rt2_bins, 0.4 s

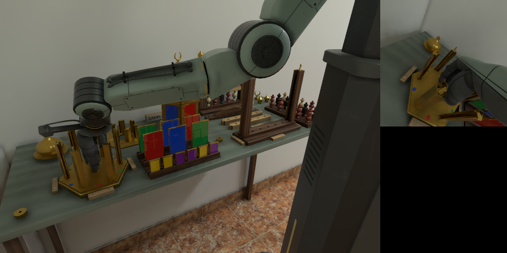R 51 630 49, 2 3 -100, 81 58 3, 22, tips 20 36 148, 32 77 149, 7 76 149, -14 52 67. Base. Camera -457 284 423, 89 12 -43, 13 -99 -1

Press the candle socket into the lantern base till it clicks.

0 128 128 157 128 128 128 173 128 121 129 128 134 128 128 134 128 128 125 134 128 128 128
